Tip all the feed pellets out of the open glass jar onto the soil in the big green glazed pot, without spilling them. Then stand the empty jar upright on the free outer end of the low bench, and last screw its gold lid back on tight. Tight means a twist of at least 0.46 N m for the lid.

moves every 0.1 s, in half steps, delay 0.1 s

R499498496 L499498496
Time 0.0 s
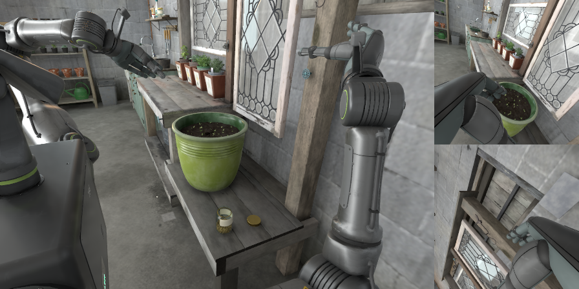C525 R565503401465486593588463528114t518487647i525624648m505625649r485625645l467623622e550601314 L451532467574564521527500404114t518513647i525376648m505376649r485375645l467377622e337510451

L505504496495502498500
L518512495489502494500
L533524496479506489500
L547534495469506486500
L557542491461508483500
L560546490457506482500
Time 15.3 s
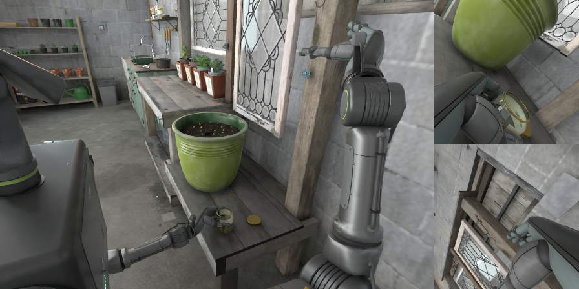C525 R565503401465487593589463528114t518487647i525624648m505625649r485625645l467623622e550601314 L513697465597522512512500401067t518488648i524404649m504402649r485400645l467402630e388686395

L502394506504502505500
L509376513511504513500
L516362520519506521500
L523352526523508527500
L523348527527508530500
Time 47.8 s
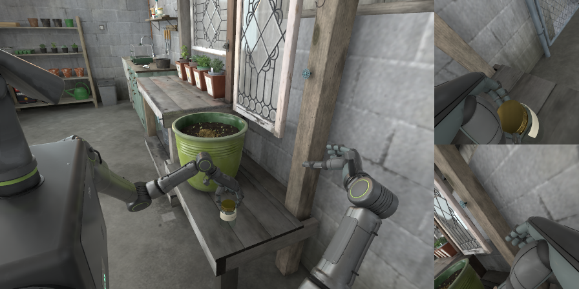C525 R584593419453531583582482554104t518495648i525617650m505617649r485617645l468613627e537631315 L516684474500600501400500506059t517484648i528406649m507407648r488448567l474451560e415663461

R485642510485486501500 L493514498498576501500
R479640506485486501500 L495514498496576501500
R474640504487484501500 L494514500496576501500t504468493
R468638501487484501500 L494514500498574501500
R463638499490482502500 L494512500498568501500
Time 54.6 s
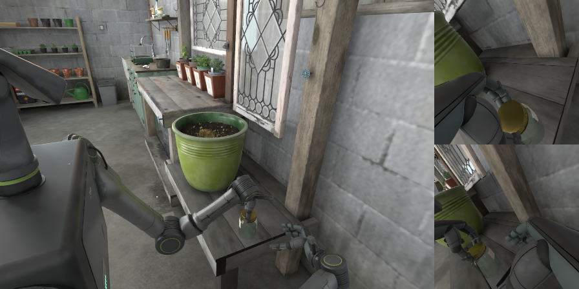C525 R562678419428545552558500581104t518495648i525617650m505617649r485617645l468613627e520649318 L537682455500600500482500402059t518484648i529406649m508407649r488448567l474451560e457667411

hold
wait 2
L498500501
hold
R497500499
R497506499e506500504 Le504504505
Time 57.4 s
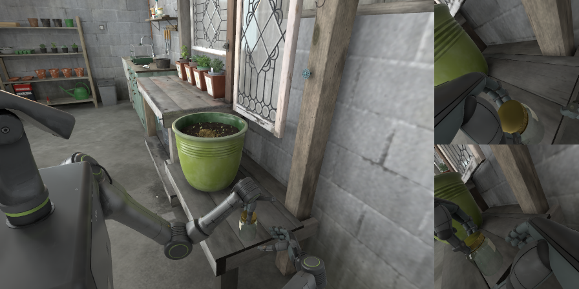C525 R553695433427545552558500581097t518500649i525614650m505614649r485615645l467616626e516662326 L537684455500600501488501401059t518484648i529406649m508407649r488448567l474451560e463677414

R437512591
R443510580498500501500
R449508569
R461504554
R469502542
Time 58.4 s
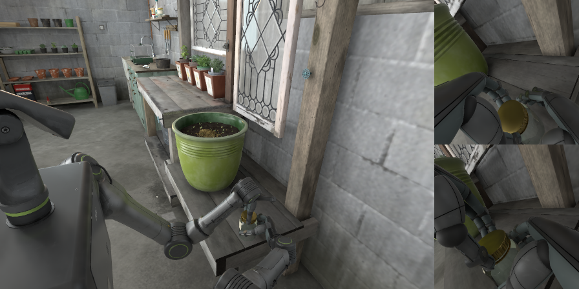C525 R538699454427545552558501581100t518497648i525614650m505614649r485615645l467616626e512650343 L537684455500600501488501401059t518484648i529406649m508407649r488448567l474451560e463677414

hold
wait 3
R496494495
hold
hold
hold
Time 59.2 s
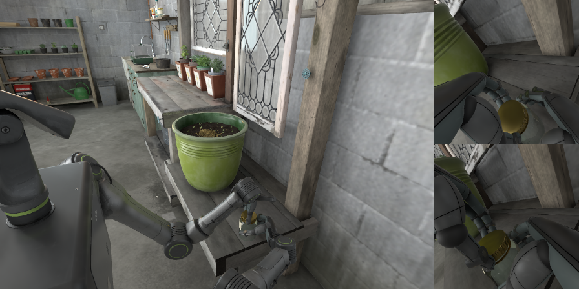C525 R538698454427545552558501581100t518497648i525614650m505614649r485615645l467616626e512650343 L537684455500600501488500401059t518484648i529406649m508407649r488448567l474451560e463677414

hold
Rt500502500m500498500r500498500l500499501
Rt500505500i500497500m500495500r500495500l500496502
Rt500505500m500495500r500495500l500497501
Rt500505500i500497499m500495500r500495500
Rt500505500i500497499m500495500r500495500l500498501
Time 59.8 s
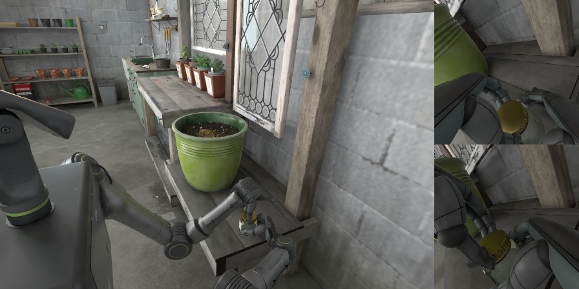C525 R538698454427545552558501581091t518502648i525611650m505609649r485611645l467612628e511651343 L537684455500600501488501401059t518484648i529406649m508407649r488448567l474451560e463677414

Rt500505500i500496500m500495500r500495500l500495502
Rt500504500i500494500m500495500r500495500l501492502
Rt500504500i500494500m500495500r500495500l501491501
Rt500504500i500495500m500495500r500495500l500494500
Rt500504500i500494500m500495500r500495500l500495500
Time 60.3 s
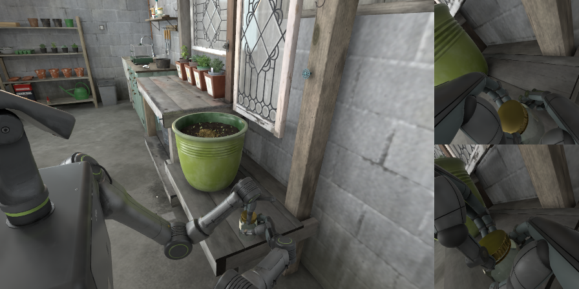C525 R538698454427545552558501581077t518509648i525603649m505602649r485602645l468602630e511651343 L537684455500600501488501401059t518484648i529406649m508407649r488448567l474451560e463677414

Rt500499500m500501500r500495500l500494500
Rt500510500i500495500m500497500l500499500
Rt501523498i500490500m500494499
Rt502533495i500484499m500491498r500496500
hold
Rt501532495i499482498m500489498l500498500
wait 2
R499496496500500500500 L497504499498520501500
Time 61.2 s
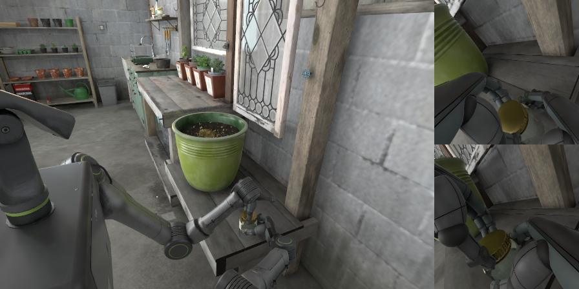C525 R538698454427545552558500581071t518512648i525601649m505601649r485599645l467597630e511651343 L537684455500600501488501401059t518484648i529406649m508407649r488448567l474451560e463677414

L498504501498542501500
L498504501498570501500
L498504501500590500500t500468494i498517497
L498504501499600498500
L497504499499606498500
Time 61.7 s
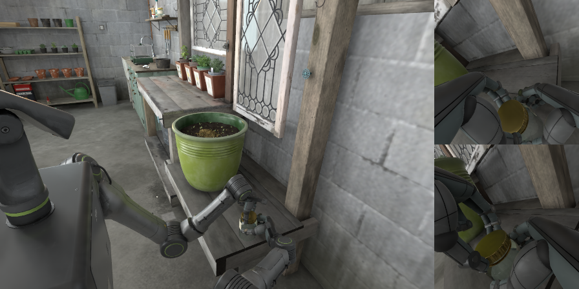C525 R538698455427545552558500581071t518512648i525600649m505601649r485599645l467597630e511651343 L537684455499600500453500412059t519484648i528406649m508408649r488448567l474451560e458680418

L497504499497608499500
L497504499498608501500
L497504499498608501500
L497504499497608499500
R498496494 L497504497497608499500
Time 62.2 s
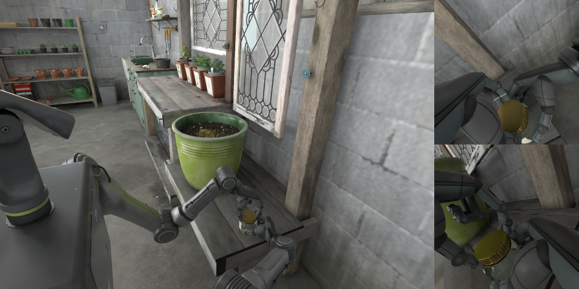C525 R538698455427545552558500581071t518511648i525600649m505600649r485599645l467597630e511651343 L538684456499600501406500465059t519484648i528406649m507407649r488448567l474451560e447681435

L496504500497606499500
L496504500497606499500
L496504500498604501500
L496504500496596501500
L496504500498584501500
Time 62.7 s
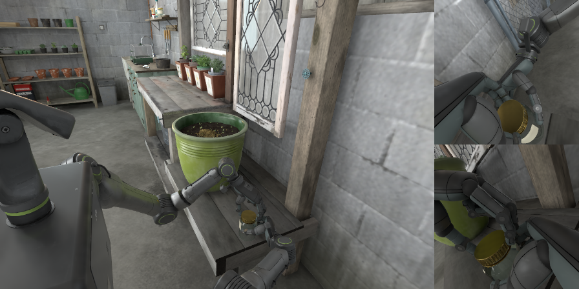C525 R538698454427545552558500581071t518511648i525600649m505600649r485599645l467597630e511651343 L538684455500600501407500536059t518483648i528406649m507407649r488448567l474451560e444673452

L496502500498566501500
L496502500498554501500
L496502500499550503500
Rt499533495i500484499m501491500r500496500 L495504498499554503500
L495502498501558502500t497469494i499519497m501516496
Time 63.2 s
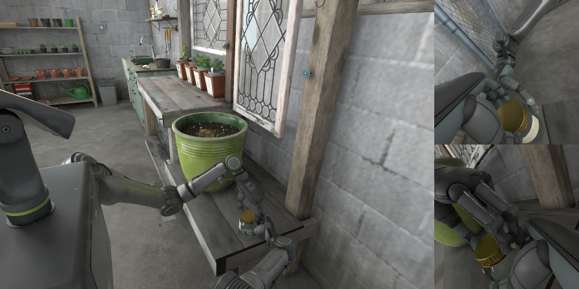C525 R538699455428545552559500581071t520511648i525599649m505600648r485598645l467597630e511652343 L538684456500600500430500571059t521483648i527405649m507407649r488448567l474451560e449666457

L495502498500560500500
L495502498500556500500t494469494
L495502498499548503500
Rt496534494r501496499 L494502496499534503500t492469493
hold
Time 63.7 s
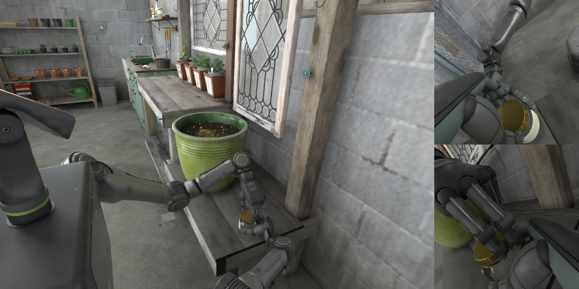C525 R538699455429545553560500580071t521510648i525598649m505599649r485597645l467597630e510653343 L538684456501600500457500590058t523483648i527405649m506408648r488448567l474451560e456660458

Lt490469493m501514496
hold
hold
Rt497518499i500493500m500496500r500499500 L495504498500492500500t495484498i500509499m501507498
Rt500499500i500499500m500499500r500499500 L495504498500478500500t501500500i500500501m501500500
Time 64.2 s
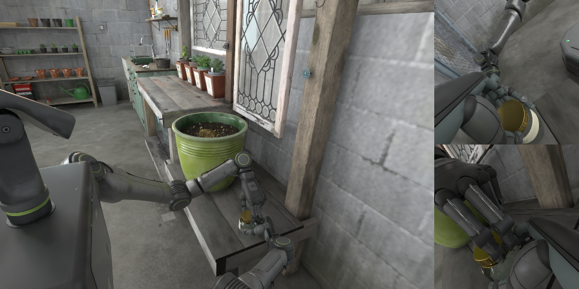C525 R538699455429545553560500580071t520509648i525598649m505599649r486596644l467597630e510653343 L538684455500600500461500592058t522483648i527405649m506408648r488448567l474451560e458658457

Ri500501500m500501500r500501500l500501500 L495504498500470500500t501500500i500499500
L495502498501472502500t501500500m500500501
Rt500501500i500501500m500501500r500501500l500502500 Lt501500500i500500499m499500500
R499494492t500499500i500501500m500501500r500502500l500502500 L497494499500490500500t501501500i500499500
R508492477t500496500i500505500m500505500r500505500l500505500 L497478499502496499500t501505500i500496500m500497499r500500501
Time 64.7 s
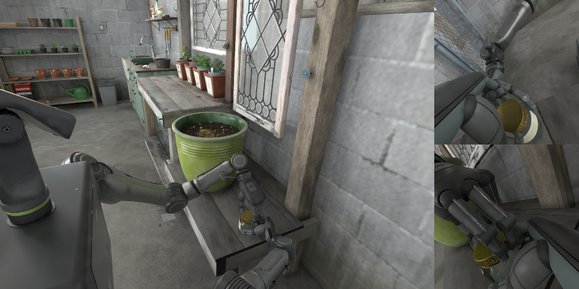C525 R538699454427545552558500581076t521507648i526600649m505600649r486598644l467599630e511652343 L538685455500600500446500584064t521486648i527403649m506405649r488448567l474451560e454662458

R520492462t499493500i499510500m500508500r500511500l501507500 L497458499501496497500t499509500i500491500m501492500r500500504l500501502
R530490445t498492500i499512500m500510500r500513500l501510498 L497438499505492490500t497509500i501490500m502487500r500503507l501502506
R536488437t498491500i500510500m500511500r500512500l500510497 L494430496505484481500m502489500r500505506l501502505
R542484430t498491500i500508500m500511500r500510500l500510496 L479430491506478472500t498502500i501499500m501496500r500502506l501503504
R547480422i500505500m500509500r500509500l500508497 L464434484506472466500m500501500r500501504l501502503
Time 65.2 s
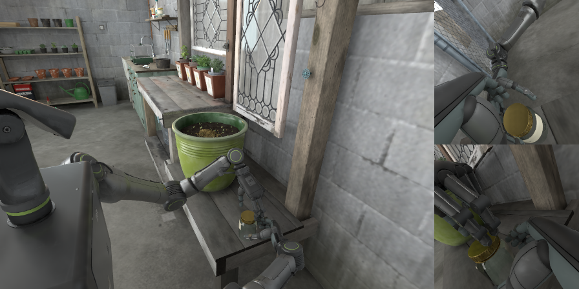C525 R544697447427546552558500581102t519495648i525615649m505614649r485614644l468612627e512656338 L538676455506600502441502581086t519495648i528392649m508391649r488452574l474453566e452661460

R554472413i500504500l500505498 L446438476507470463500t499500500l501501503
R561470403l499504498 L433444470509470462500i500501500r500500502
R561466403 L429452467508472465500
R559470409 L432458468507474467500l500499501
R548472424 L442466473504480473500l500499501
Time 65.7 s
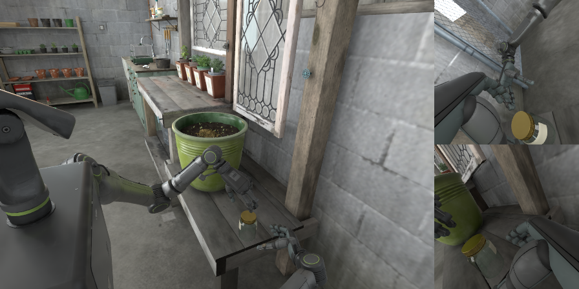C525 R555692429428546552558500581112t518491648i525620649m505621649r485621644l467618625e516663326 L528664451529595511428514568084t518496648i528393649m507393649r488452578l475455569e434668464

R537480441 L455472479504484477500l500499501
R520486464 L471482486
R510492481 L486490492l500500501
hold
hold
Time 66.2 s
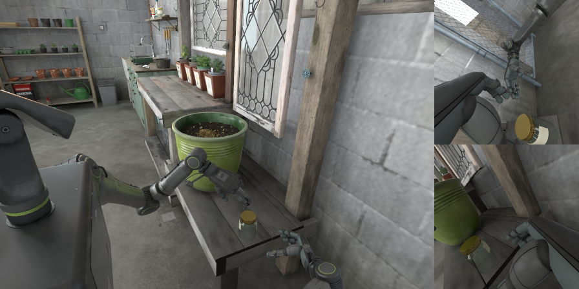C525 R561689420427545552558500581112t518491648i525620649m505621649r485621644l467618625e520664319 L521660448539591517424521562084t518496648i528393649m507393649r488452578l475454571e422672465

hold
hold
hold
R499498498
R500500500
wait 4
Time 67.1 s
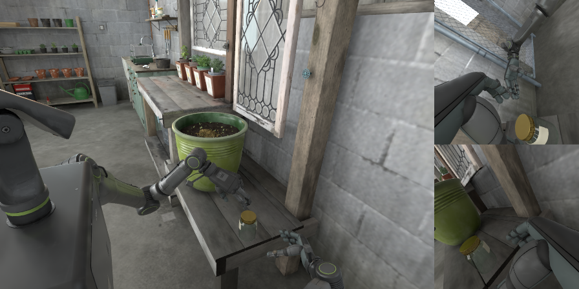C525 R562690420427545552558500581112t518491648i525620649m505621649r485621644l467618625e520663319 L521660448539591516424521562084t518496648i528393649m507393649r488452578l474454571e422672465

hold
hold
hold
hold
hold
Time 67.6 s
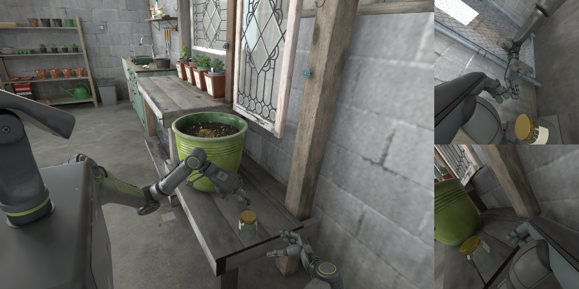C525 R562690420427545552558500581112t518491648i525620649m505621649r485621644l467618625e520663319 L521660448539591516424521562084t518496648i528393649m507393649r488452578l474454571e422672465

hold
hold
hold
hold
hold
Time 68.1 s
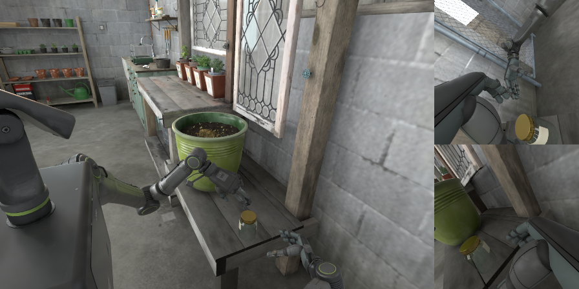C525 R562690420427545552558500581112t518491648i525620649m505621649r485621644l467618625e520663319 L521660448539591516424521562084t518496648i528393649m507393649r488452578l474454571e422672465

done
